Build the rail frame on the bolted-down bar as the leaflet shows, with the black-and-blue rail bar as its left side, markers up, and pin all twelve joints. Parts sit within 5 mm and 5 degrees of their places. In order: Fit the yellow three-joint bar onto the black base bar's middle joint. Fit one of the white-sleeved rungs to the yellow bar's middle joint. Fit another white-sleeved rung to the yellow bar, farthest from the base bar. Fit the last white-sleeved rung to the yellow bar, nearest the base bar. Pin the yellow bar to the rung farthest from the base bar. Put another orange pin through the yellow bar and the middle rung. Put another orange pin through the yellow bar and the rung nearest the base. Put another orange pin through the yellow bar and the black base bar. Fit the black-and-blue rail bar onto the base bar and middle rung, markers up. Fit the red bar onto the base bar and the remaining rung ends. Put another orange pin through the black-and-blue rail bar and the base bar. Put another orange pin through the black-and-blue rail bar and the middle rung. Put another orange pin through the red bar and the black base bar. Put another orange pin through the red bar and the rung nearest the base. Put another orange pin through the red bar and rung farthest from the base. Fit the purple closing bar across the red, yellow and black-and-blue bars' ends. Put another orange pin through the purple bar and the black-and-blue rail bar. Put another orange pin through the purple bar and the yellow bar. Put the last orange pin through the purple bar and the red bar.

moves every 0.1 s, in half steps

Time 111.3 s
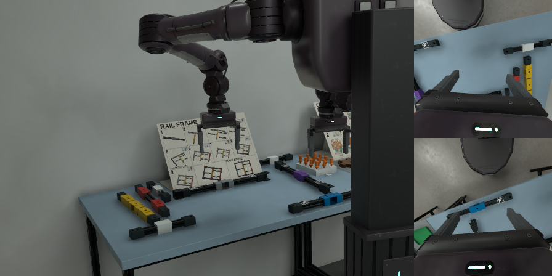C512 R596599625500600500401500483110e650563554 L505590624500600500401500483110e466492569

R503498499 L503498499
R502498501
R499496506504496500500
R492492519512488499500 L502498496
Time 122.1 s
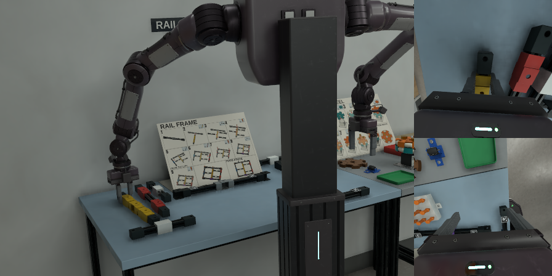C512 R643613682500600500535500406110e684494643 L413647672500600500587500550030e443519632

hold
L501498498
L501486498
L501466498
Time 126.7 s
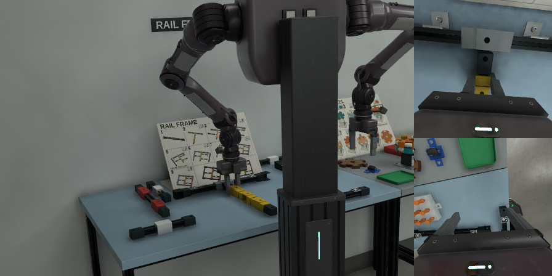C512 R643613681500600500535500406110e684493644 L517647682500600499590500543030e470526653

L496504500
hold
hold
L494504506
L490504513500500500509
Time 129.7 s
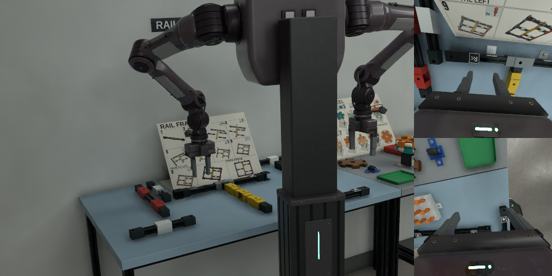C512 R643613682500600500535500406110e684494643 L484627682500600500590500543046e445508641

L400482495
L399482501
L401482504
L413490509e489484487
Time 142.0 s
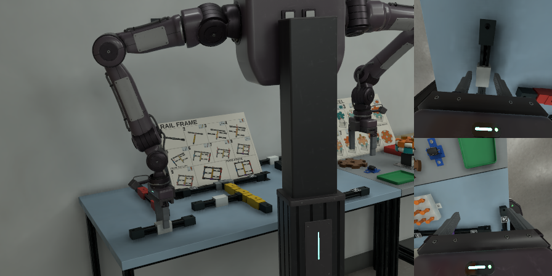C512 R643613682500600500535500406110e684494643 L456643599501600500456500590050e429502591

L501524498
L501514498
hold
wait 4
L498498499
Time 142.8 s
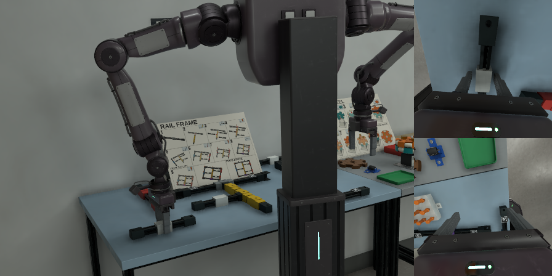C512 R643613682500600500535500406110e684494643 L456647599500600500456500590050e430506592

hold
hold
hold
L501500498500498500460
L501500498500498500460
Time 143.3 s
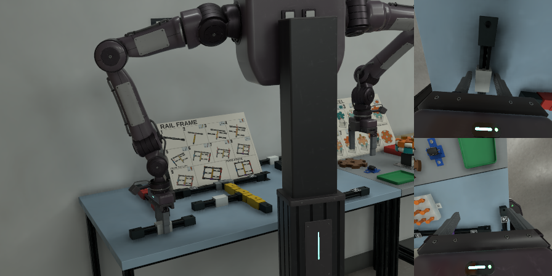C512 R643613682500600500535500406110e684494643 L456647599500600500455500590050e430505592

L501498498500500500460
L501498498500500500460
L499500497500500500470
hold
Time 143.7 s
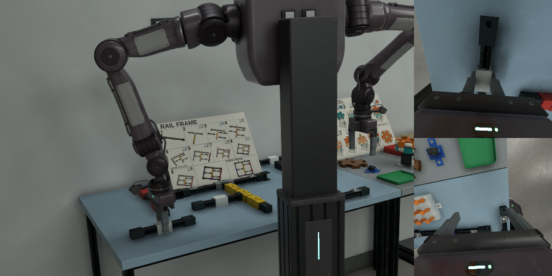C512 R643613682500600500535500406110e684494643 L456647599501600500455500589030e430505592

L501488498
L501468498
L502450501
L505442503
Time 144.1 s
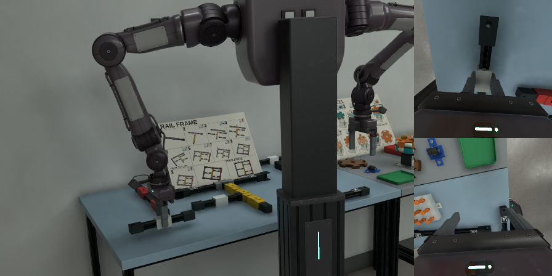C512 R643613682500600500535500406110e684494643 L456640599500600500455501589030e429500589

L521448516
L543462533502502501500
L562476549
L577490559500500500500
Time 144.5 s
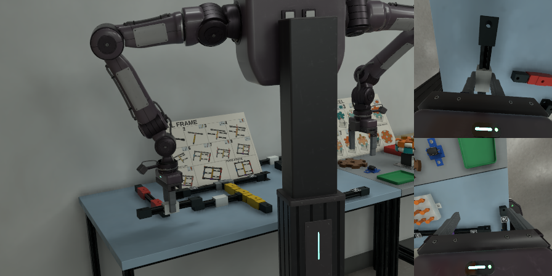C512 R643613681500600500535500406110e684494644 L464632606500600500456500590030e429496587

L585496561e504548555
L589498559
L589498559
L589500554
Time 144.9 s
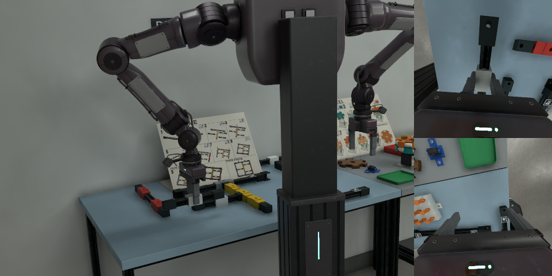C512 R643613682500600500535500406110e684493644 L483631620500600500456500590030e430508600

L589498554
L592498553e539562581
L593498552500502500500e547562584
L594500550e557562578
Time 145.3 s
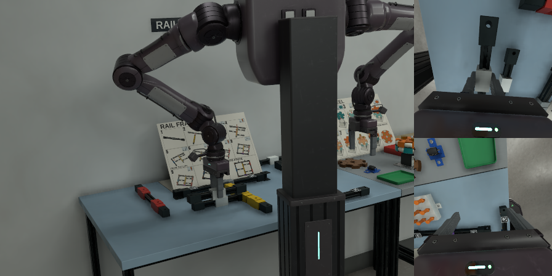C512 R643613681500600500535500406110e684494643 L504631632500600500457500590030e438522617

L593500547e566560571
L595498544e573554566
L596498542e579550563
L596498542e584544558
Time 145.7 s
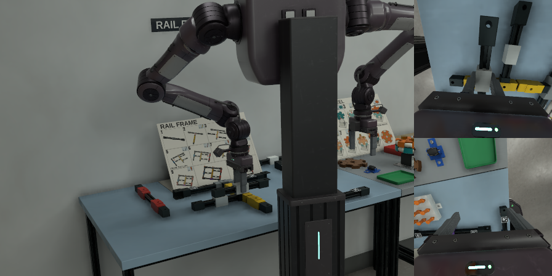C512 R643613682500600500535500406110e684494643 L525632642500600500457500590030e454534632

L597498540e588538551
L596498538e592532545
L597498536e594526541
L598500534e597520536
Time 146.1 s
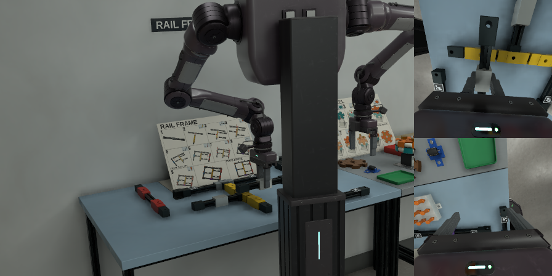C512 R643613682500600500535500406110e684494643 L546632651500600499457500590030e475542642

L593504531e594514529
L581514527
L558528519501502498500
L530544508
